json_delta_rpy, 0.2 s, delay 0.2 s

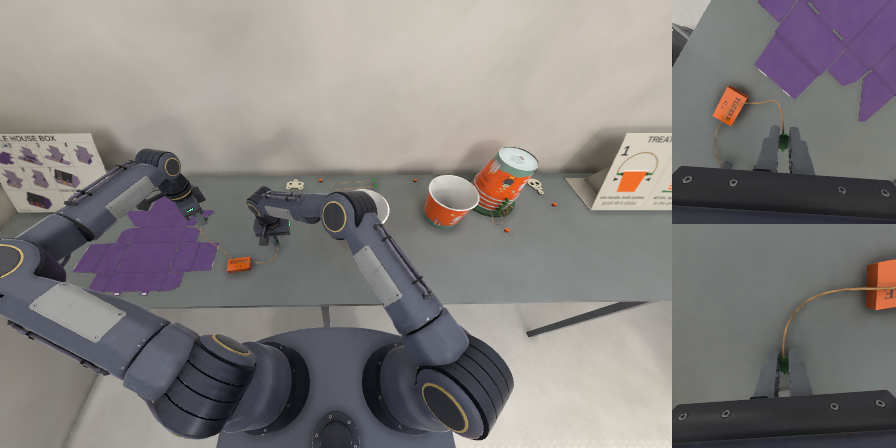R 497 212 33, 1 0 -100, -8 100 0, 10. L 494 427 170, 0 0 -100, 80 60 0, 10. Base. Head 0 54. Camera 47 4 777, 58 0 -81, 0 -100 0

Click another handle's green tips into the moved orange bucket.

{"right": {"position": {"x": -3.0, "y": -33.3, "z": 34.6}, "rotation": {"roll": 0.2, "pitch": -0.1, "yaw": 8.6}, "grip": 0.00}, "left": {"position": {"x": 2.9, "y": -33.9, "z": -1.2}, "rotation": {"roll": 0.1, "pitch": 0.0, "yaw": -3.4}, "grip": 0.00}}
